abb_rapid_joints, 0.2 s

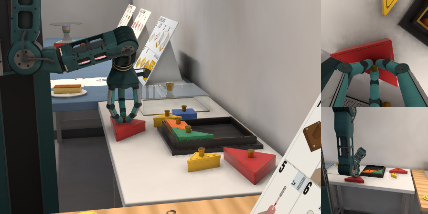R joints -54 -13 118 41 -103 98, 150 217 46, 0 0 -100, 83 -55 0, 9, tips 0 -13 152, 10 6 152, -12 7 152. Torso joints 811. Base. Camera 1312 -770 439, -70 68 -23, 70 71 -2
MoveAbsJ [-54.2,-12.9,117.5,41.1,-102.6,97.9], vmax, fine, tool0;
g_MoveTo 9.0;
Set_thumb [0.0,-13.2,152.3];
Set_index [10.1,5.8,152.2];
Set_middle [-11.8,6.8,152.4];
Set_torso [811.3];
Set_base [0.0,0.0,0.0];

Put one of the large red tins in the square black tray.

MoveAbsJ [-54.0,-13.1,122.0,41.9,-105.2,100.0], vmax, fine, tool0;
g_MoveTo 0.0;
Set_thumb [0.0,-4.6,148.4];
Set_index [0.1,0.1,146.3];
Set_middle [-0.7,0.3,146.2];
Set_base [-0.2,0.0,0.0];
